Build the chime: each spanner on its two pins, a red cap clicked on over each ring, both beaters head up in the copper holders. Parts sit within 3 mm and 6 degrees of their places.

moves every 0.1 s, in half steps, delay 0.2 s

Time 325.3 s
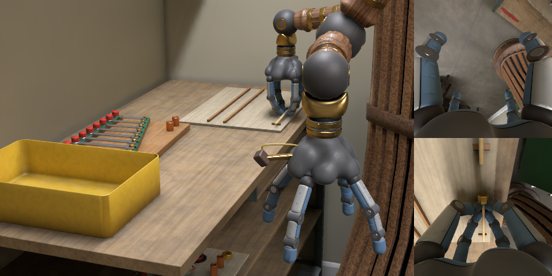C519 R559655783500600500538500408016t500483679i518501681m501518680r484500680e640558725 L542637527500600500421500561196t500610679i610500679m500390679r390500679e568568627

Rt500513493
Rm496484491
Ri484496491r511502494
Rr511503494
Rt500511494i485495492m495486493r510503495
Rt500510494i487495492m495488493r509503495
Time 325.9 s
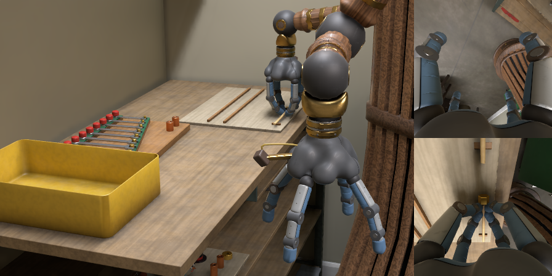C519 R558656783500600500538500408009t500487679i515502679m503515678r488499677e640558725 L541637527500600500421500561196t500610679i610500679m500390679r390500679e568568627

R498498494t500509495i488494493m495489494r508504496
R498478494i489494494r507504496
R494452496502500500500i490494494m495490494
R478434491512494501500t500508496i490493495m495490495r506504497e514488493
R461426482524488503500m495491495e517488487
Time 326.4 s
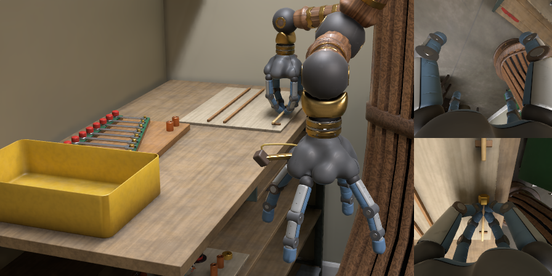C519 R557652782499600500538500408009t500486679i515502679m502515678r487499678e641558725 L541637528500600500421500561196t500610679i610500679m500390679r390500679e568568627

R451422475530486504500i491493495r506505497e522478503
R447422475530484504500
R443422475530482506500i491492495
R443424475532482506500m495491495
R445430477532484506500e496504504
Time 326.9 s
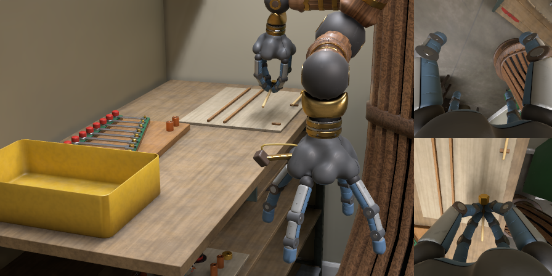C519 R545631778495597523549523416009t500486679i515502679m502515678r487499678e645553725 L541637527500600500421500561196t500610679i610500679m500390679r390500679e568568627

R447438477532484506500e490508503
R447446475532484506500e487508509
R445454475532482504500e483512513
R443462477532482504500
R443470477532484506500
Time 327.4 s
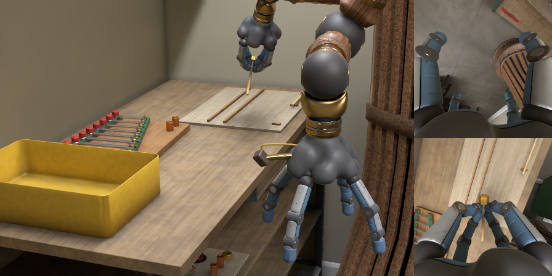C519 R529613772485585550559548435009t500486679i515502679m502515678r487499678e644553727 L541637527500600500421500561196t500610679i610500679m500390679r390500679e568568627

R443482477532484506500m494491495r506506497
R443492477532482506500
R443500477532482506500
R443502477532484506500
R445504477532484506500
